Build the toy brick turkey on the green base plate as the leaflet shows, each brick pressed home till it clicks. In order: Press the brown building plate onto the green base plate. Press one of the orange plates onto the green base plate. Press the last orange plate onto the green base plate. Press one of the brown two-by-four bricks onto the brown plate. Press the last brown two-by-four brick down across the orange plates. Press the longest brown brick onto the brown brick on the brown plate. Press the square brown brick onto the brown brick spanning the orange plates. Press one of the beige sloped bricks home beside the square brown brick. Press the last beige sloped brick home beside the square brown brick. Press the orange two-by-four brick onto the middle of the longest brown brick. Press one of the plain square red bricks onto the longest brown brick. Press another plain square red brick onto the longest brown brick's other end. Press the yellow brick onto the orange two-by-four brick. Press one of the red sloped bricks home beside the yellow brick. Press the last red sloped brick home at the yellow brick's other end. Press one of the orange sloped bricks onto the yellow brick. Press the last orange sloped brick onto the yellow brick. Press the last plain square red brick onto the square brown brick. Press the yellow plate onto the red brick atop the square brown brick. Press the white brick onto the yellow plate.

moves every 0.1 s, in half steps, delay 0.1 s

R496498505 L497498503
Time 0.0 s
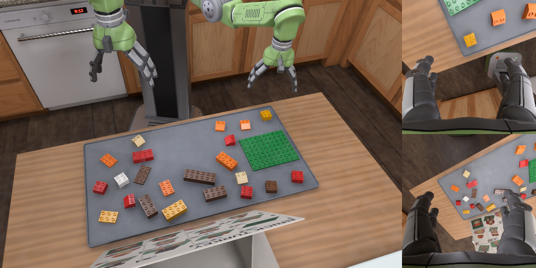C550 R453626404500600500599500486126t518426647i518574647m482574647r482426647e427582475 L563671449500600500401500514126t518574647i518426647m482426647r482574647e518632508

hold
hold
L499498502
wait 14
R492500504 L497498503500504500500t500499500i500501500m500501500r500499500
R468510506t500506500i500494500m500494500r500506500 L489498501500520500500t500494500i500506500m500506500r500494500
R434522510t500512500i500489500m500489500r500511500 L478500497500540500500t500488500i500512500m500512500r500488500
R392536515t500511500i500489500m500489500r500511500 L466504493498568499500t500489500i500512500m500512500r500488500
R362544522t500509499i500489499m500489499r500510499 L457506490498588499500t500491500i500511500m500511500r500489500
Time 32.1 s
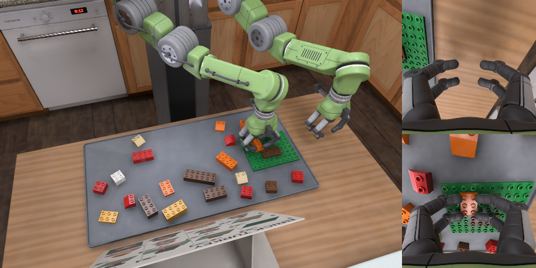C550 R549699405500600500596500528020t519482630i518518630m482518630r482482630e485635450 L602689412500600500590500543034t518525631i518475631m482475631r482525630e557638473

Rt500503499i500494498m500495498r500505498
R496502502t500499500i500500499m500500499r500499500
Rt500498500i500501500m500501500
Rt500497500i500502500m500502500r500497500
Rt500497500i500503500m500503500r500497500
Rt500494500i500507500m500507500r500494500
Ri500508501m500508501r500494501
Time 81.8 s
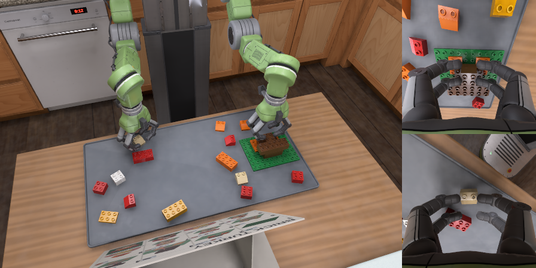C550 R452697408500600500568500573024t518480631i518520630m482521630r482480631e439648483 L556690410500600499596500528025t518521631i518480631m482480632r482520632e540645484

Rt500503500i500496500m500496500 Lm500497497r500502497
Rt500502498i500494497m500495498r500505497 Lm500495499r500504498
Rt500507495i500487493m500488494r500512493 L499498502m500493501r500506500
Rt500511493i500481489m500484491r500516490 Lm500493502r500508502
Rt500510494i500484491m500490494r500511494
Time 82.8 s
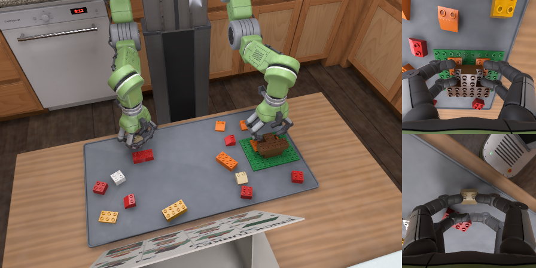C550 R452697408500600500568500573019t518483631i518518631m482508627r482493627e439648483 L556691410500600500596500528045t518531631i518470631m482470630r482530631e540645484

R500484503t500502499i500495498m500505502r500495503 L502476504t500498500i500501500m500501500r500499500
R503466502i500496498m500504501r500496502 L513474515500494500500t500495498i500506498m500506498r500494498
R513454503500496500500t500502499m500503501 L528478532500488500500t500499500i500502500m500502500r500498500
R544454501500488500500i500497499r500498501e502490491 L551488555500480500500t500499499i500504499m500504499r500496499e502490537
R582464502500478500500t500501499m500502501 L571498575500472500500t500495498i500510497m500510497r500490497
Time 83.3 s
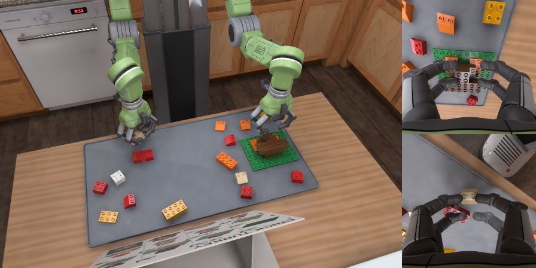C550 R454690408500600500566500575019t518483631i518518631m482514629r482487630e439645482 L559685414500600499595500533034t518525630i518475630m482476630r482524630e540643485

R610474501500472500500i500498499r500498500 L582504583502468501500t500499500i500502500m500501500r500499500
R623482501501470498500 L584508584503468500500i500497501m500497501r500503501
R627486502501468498500t500502499i500497499r500500499e534484456 L584510584501466498500e498504519
R629486503501466498500t500503498i500495498m500498499r500502499 L581512585501466498500
R629484503500466497500t500504498i500494497m500497498r500504499 L576510581501468498500m500498501
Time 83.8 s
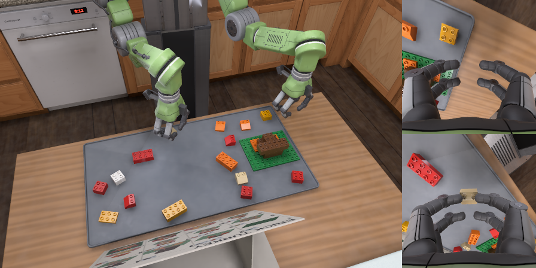C550 R483685408499600500546500589019t518482631i518518631m482516630r482486630e444643473 L580687435499600499582501558032t518524630i518476630m482476630r482524630e539644496

R629484503500468497500m500496498 L570510576501472498500m500499501
R629484503500468497500 L556506558501478498500
R629484503500466497500m500499500 L538506539503486500500
R627486502500466497500 L517502521
R627486502500468497500t500503499i500495498m500501501r500499501 L504500508501498498500
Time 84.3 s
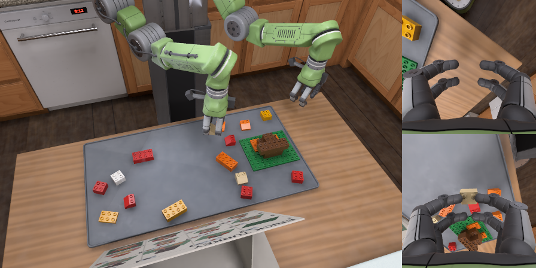C550 R516681409499600501518500598019t518482631i518518631m482512628r482489629e461638461 L595689449499600500569501572033t518525630i518475630m482475631r482525630e539645499

R629484503498468496500i500496498m500502501r500498501
R629486503498466496500t500502499r500497501
R627490502498466496500i500497499m500502501
R624494502500468497500m500502501
R614500502500470497500i500498499r500499500
